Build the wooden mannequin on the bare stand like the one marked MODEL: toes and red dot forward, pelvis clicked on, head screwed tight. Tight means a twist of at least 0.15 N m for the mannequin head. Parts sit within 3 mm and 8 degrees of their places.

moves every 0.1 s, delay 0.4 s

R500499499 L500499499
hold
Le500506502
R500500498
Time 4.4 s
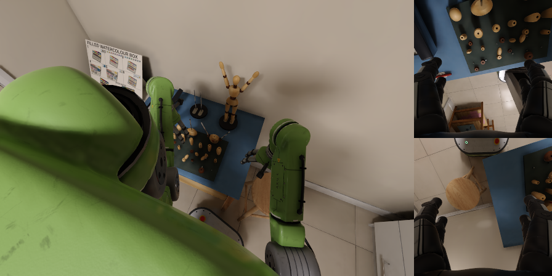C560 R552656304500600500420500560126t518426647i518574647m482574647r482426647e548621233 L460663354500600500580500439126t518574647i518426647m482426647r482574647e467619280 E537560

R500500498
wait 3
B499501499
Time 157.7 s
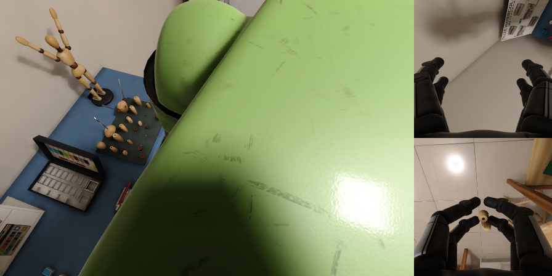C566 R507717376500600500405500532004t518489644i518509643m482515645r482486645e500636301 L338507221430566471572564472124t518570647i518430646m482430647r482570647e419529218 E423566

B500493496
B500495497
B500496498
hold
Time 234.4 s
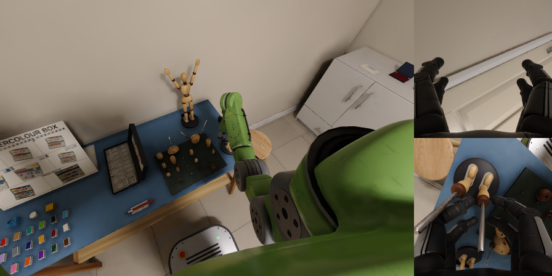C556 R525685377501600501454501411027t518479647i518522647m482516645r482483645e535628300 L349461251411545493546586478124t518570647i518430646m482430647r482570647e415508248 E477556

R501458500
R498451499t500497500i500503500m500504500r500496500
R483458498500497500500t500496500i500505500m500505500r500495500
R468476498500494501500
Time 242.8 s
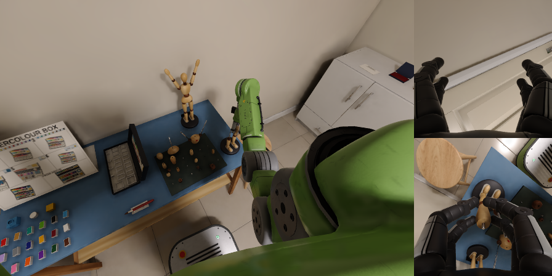C556 R540671379503600498454500411011t518484645i518511644m482519646r482481646e540620304 L349461251411545493546586478124t518570647i518430646m482430647r482570647e415508248 E477556

R501498499
R501488499
R498476497t500499500i500501500r500499500
R486467490r500499500
R473467480500498500500
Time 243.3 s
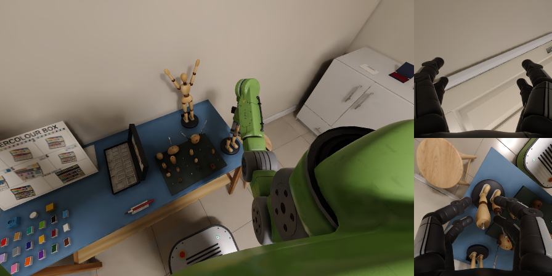C556 R540671379503600498454500411034t518475646i518525647m482526646r482474646e540620304 L349461251411545493546586478124t518570647i518430646m482430647r482570647e415508248 E477556

R459477470500490500500
R449490463499482501500
R445504462499477501500
R444511464499476501500
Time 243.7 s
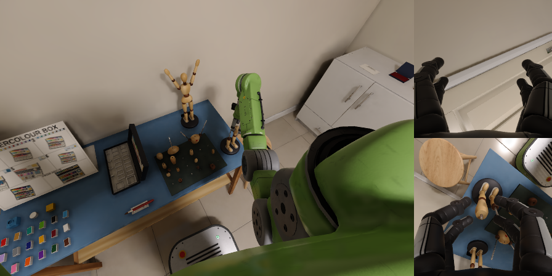C556 R538663377503600499454500411036t518474647i518526647m482526647r482474647e539616303 L349461251411545493546586478124t518570647i518430646m482430647r482570647e415508248 E477556

R444517467499475501500
R444521470499475501500
R444525473499475501500
R443526477499476502500
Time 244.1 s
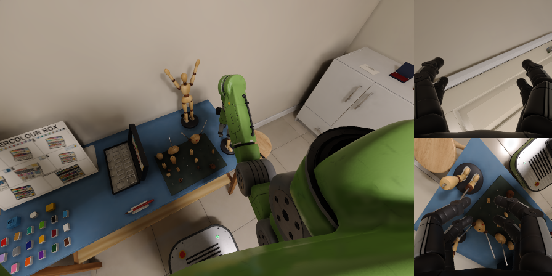C556 R520657364503600500473501404036t518474647i518526647m482526647r482474647e534616292 L349461251411545493546586478124t518570647i518430646m482430647r482570647e415508248 E477556

R442527481499476502500
R442529485500475502500
R442529490500476502500
R442529495500478503500
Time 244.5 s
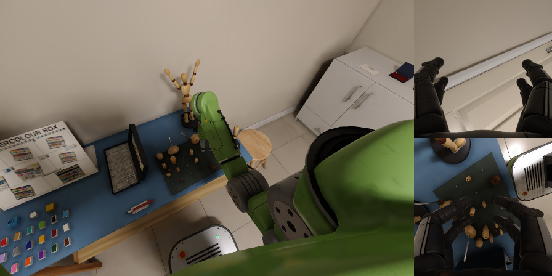C556 R496665352503600500508500400036t518474647i518526647m482526647r482474647e528621285 L349461251411545493546586478124t518570647i518430646m482430647r482570647e415508248 E477556

R444527499500486503500
R451524502
R465518503501499502500
R481513503
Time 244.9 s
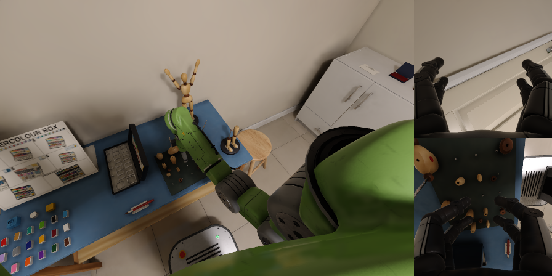C556 R473677346503600500542499409036t518474646i518526647m482526647r482474647e520624287 L349461251411546493546586478124t518570647i518430646m482430647r482570647e415508248 E477556

R493507502
R499502501
hold
hold
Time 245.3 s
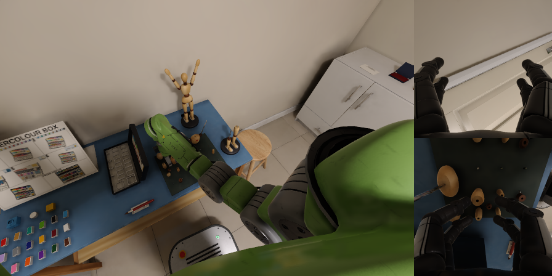C556 R453687346501600499553499415036t518474646i518526647m482526647r482474647e508623293 L349461251411546493546586478124t518570647i518430646m482430647r482570647e415508248 E477556

hold
hold
hold
R501500501
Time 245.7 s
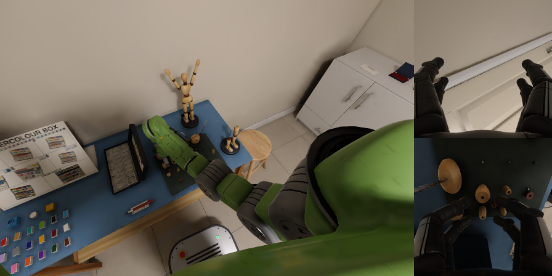C556 R451689347500600500553500415036t518474646i518526647m482526647r482474647e506623294 L349461251411545493546586478124t518570647i518430646m482430647r482570647e415508248 E477556

hold
hold
hold
hold
